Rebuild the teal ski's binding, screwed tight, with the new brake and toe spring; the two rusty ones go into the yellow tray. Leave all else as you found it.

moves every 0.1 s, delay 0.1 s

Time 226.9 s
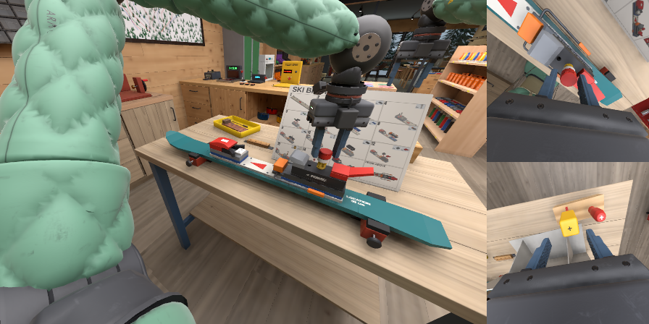C534 R642526405500600500587500451068e635495280 L550554333500600500599500517039e431465353

L500498498500445500500e506504505
L500499498500445500500e506504505
L500499498500460500500e506504505
L500499498500481500500
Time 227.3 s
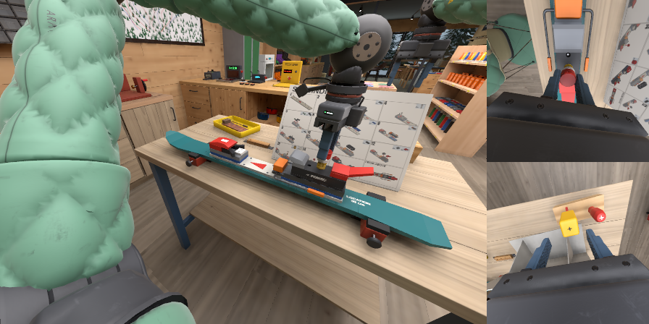C534 R642526405500600500587500451068e635495280 L550554333500600500557500582028e430465353

L500500498500510500500
L500500498500536500500e504524522
L500500498500551500500e504532529
L500500498500556500500e505533529
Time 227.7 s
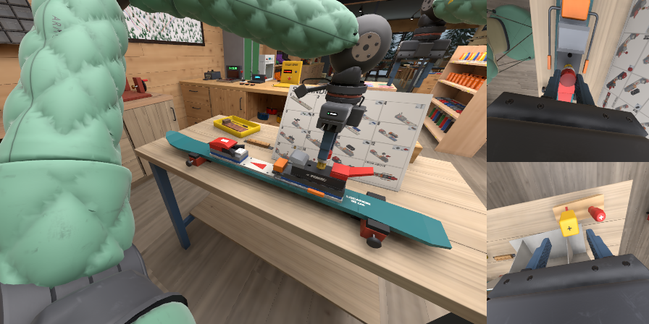C534 R642525405500600500587500451068e635494280 L551554333500600500576500565028e430471360

L500500498500556500500e506532527
L500500498500556500500e506532525
L500500498500557500500e506531523
L500500498500557500500e507530521
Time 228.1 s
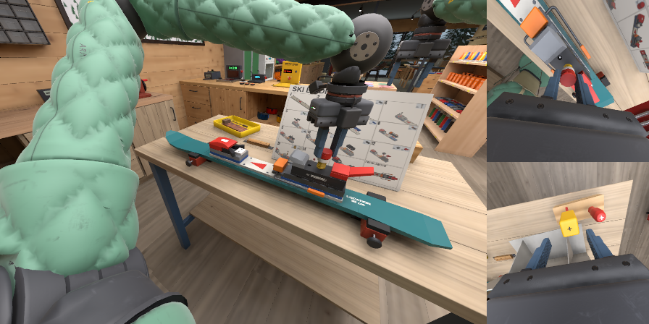C534 R642526405500600500587500451068e635494280 L551554333500600500599500489028e431483368

L500500498500556500500e507529520
L500500498500556500500e507529519
L499500498500556500500e508529518
L499500498500557500500e508529517
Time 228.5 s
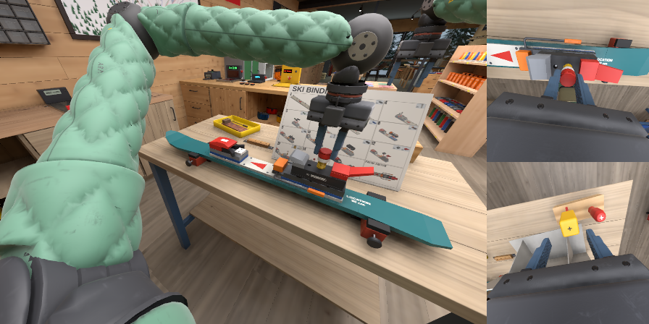C534 R642525405500600500587500451068e635494280 L551554333500600500559500419028e432493375

L499500498500556500500e508527515
L500500498500556500500e508527515
L499500498500556500500e508528514
L499500498500556500500e508527513
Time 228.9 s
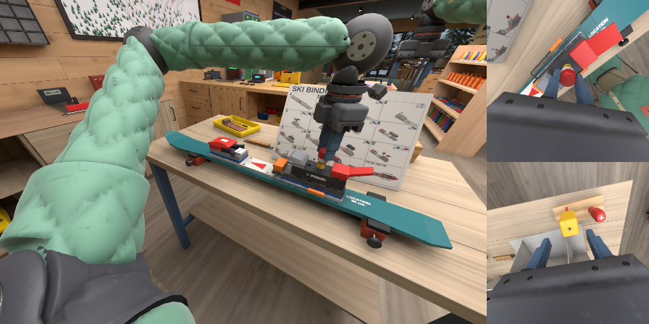C534 R642526405500600500587500451068e635494280 L550554333500600500482500402028e434503380

L499500498500556500500
L499500498500553500500e504509504
L499500498500551500500
L499500498500552500500e503507503
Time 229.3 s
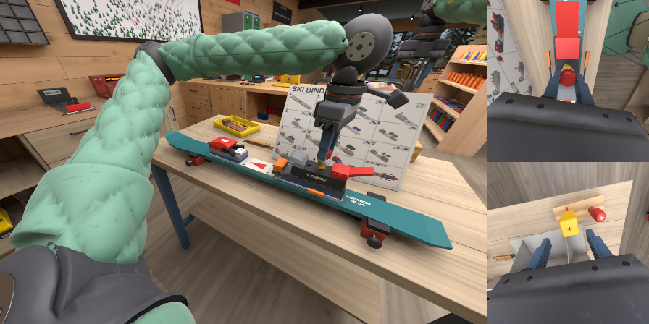C534 R642526405500600500587500451068e635494279 L550554333500600500417500444028e435506382

L499500498500551500500e503505502
L499500498500551500500
L499500498500551500500e502504502
L499500498500552500500
